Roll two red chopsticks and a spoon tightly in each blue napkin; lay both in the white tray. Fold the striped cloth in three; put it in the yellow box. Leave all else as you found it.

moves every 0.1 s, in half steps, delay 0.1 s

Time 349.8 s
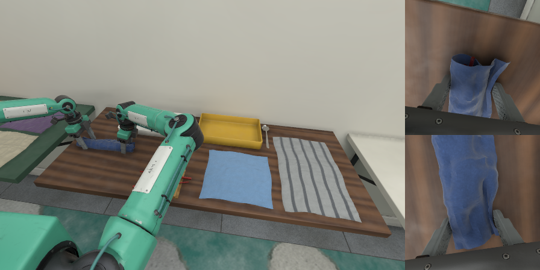C538 R416671441479598503511500599064e492596375 L369672446521598497511500599064e294599381

L500496497500500500497
R501498499500500500497
hold
R500498497
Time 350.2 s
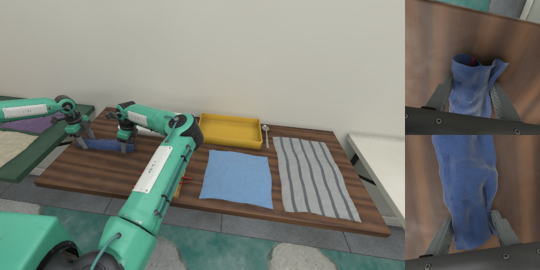C538 R416671441479598503511500599058e492596375 L369672446521598497511500599058e294599381

R500498497501500499497 L501498499500500500497
L501498499500500500509
R500498497500500500497 L500498497500500500497
hold
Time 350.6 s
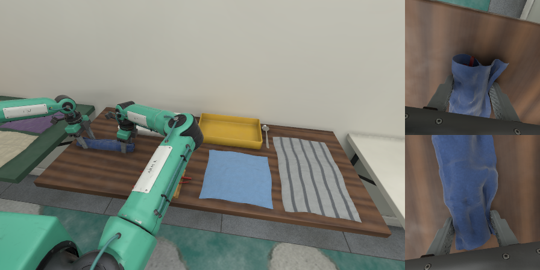C538 R416671441480598503511499599055e492596375 L369672446521598497511500599057e294599381

R501498499500500500497 L501498499501500499497
L501498499
hold
R500498497501500501497 L500498497500500500497
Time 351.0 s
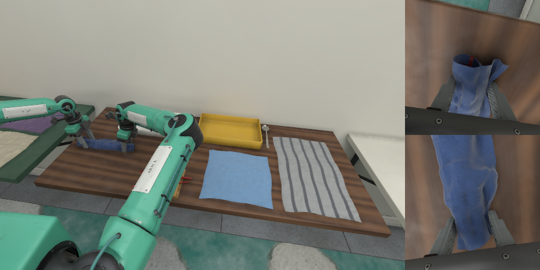C538 R416671441480598503511500599049e492596375 L369672446521598498511500599050e294599381

hold
R501498499500500500497 L500498497501500501497
hold
R501498499500500500497 L501498499500500500497
